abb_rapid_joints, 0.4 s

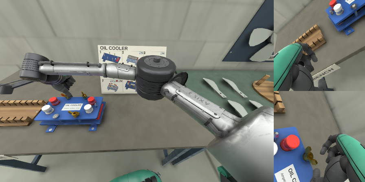R joints 97 -14 -90 61 53 -77 54, 542 206 963, 8 -18 -98, 93 37 0, 21, tips 17 21 108, 18 70 107, 7 44 68, -10 42 59, -22 41 53. L joints -22 38 65 131 76 -96 -15, 300 465 978, 0 0 -100, -99 17 0, 27, tips 16 -18 107, 16 -76 108, 7 -43 74, -10 -40 66, -22 -39 60. Torso joints 239. Base. Head -15 36. Camera 140 -21 1296, 70 -21 -68, -26 -97 4
T_ROB_R: MoveAbsJ [97.3,-13.8,-89.7,61.5,53.2,-76.7,54.2], vmax, fine, tool0;
T_ROB_R: g_MoveTo 21.0;
T_ROB_R: Set_thumb [16.6,21.2,107.6];
T_ROB_R: Set_index [17.9,70.4,107.4];
T_ROB_R: Set_middle [6.7,43.8,67.7];
T_ROB_R: Set_ring [-10.1,41.6,59.1];
T_ROB_R: Set_little [-22.0,41.0,53.1];
T_ROB_L: MoveAbsJ [-21.8,38.5,65.3,130.5,76.0,-96.0,-15.1], vmax, fine, tool0;
T_ROB_L: g_MoveTo 27.2;
T_ROB_L: Set_thumb [15.7,-17.7,106.6];
T_ROB_L: Set_index [16.1,-76.3,107.8];
T_ROB_L: Set_middle [6.6,-43.4,74.2];
T_ROB_L: Set_ring [-9.8,-40.0,65.8];
T_ROB_L: Set_little [-21.7,-38.8,59.9];
Set_torso [239.2];
Set_base [0.0,0.0,0.0];
Set_head [-15.1,36.0];

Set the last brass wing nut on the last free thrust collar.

T_ROB_R: MoveAbsJ [97.2,11.6,-88.2,92.1,51.7,-82.4,63.3], vmax, fine, tool0;
T_ROB_R: g_MoveTo 21.9;
T_ROB_R: Set_thumb [16.4,21.1,107.1];
T_ROB_R: Set_index [16.8,72.3,107.4];
T_ROB_R: Set_middle [5.7,43.8,73.7];
T_ROB_R: Set_ring [-10.1,40.8,63.6];
T_ROB_R: Set_little [-21.5,39.0,59.5];
T_ROB_L: MoveAbsJ [-21.9,38.3,65.2,130.4,75.9,-95.9,-15.3], vmax, fine, tool0;
T_ROB_L: g_MoveTo 27.6;
T_ROB_L: Set_thumb [15.8,-17.7,106.6];
T_ROB_L: Set_index [16.0,-76.2,107.8];
T_ROB_L: Set_middle [6.6,-43.5,73.6];
T_ROB_L: Set_ring [-9.8,-40.2,65.3];
T_ROB_L: Set_little [-21.5,-38.7,59.9];
Set_torso [240.1];
Set_base [-0.1,0.0,0.0];
